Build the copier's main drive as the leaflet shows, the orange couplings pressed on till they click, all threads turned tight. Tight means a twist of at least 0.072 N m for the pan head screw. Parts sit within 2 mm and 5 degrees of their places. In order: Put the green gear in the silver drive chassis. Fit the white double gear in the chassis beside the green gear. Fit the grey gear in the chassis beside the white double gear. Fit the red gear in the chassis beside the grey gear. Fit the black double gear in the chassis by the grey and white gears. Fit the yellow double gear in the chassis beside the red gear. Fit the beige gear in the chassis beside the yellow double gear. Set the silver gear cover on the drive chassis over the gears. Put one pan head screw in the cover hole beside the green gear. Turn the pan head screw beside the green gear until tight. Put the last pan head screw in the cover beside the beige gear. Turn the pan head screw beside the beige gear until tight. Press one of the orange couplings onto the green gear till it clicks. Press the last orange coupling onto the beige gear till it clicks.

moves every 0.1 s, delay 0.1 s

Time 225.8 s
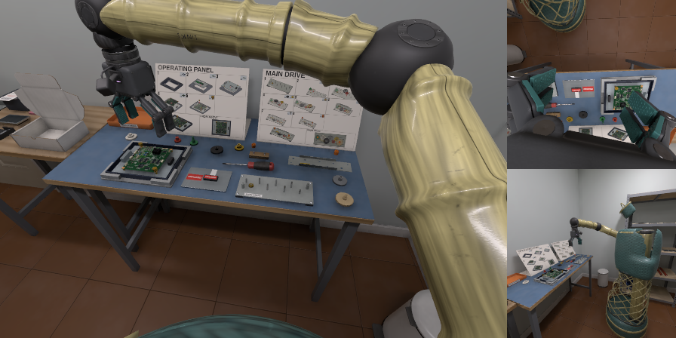C543 R436578368500600500411501546112e548531327 E528542

hold
E509499
E532496
E564493
E597489
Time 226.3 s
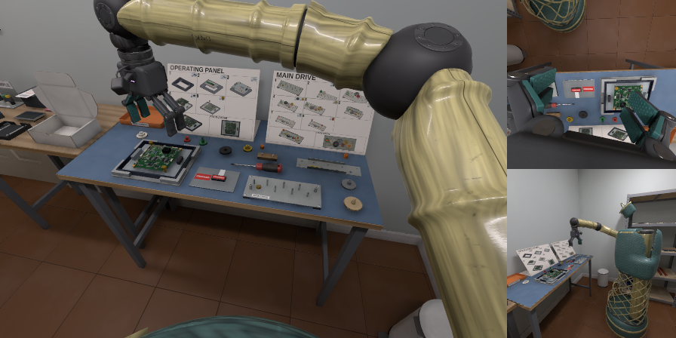C542 R447578373500600500415501552112e555531323 E532542

E622486
E635484
E635484
E622486
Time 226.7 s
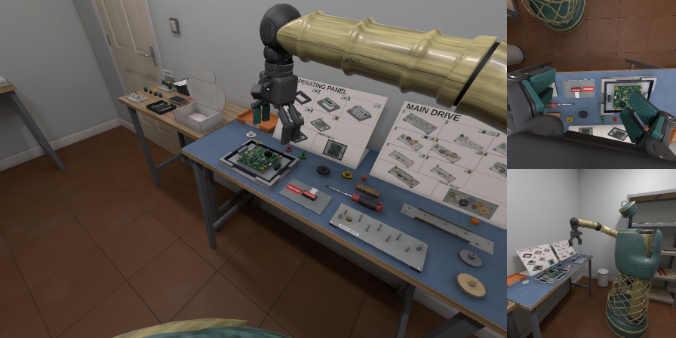C539 R526580380500600499452501588112e596532283 E562538

E596489
E560493
hold
hold
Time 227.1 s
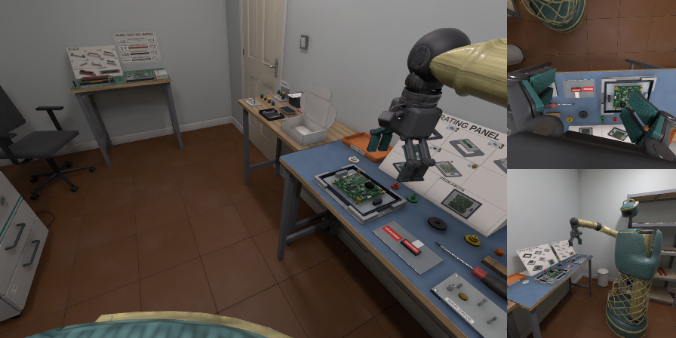C536 R584581358500600499490501599112e610533241 E585536

hold
hold
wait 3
B500500503
B500500508
